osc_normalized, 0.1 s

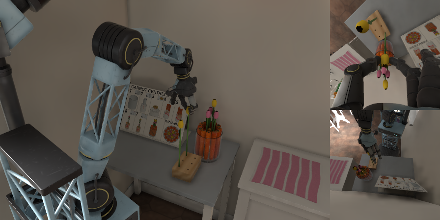R 666 52 1092, 20 -7 -98, 31 95 0, 19, tips 0 -22 176, 30 101 174, 0 20 178, -30 100 174. Base. Camera -316 -678 1806, 64 57 -51, 68 -74 2

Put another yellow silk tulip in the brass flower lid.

[-0.001, 0.000, 0.091, 0.000, 0.000, 0.000, 0.95, 0.000, 0.000, 0.000, 0.000, 0.000, 0.000, 0.000, 0.000, 0.000, 0.000, 0.000, 0.000, 0.000, 0.000, 0.000]
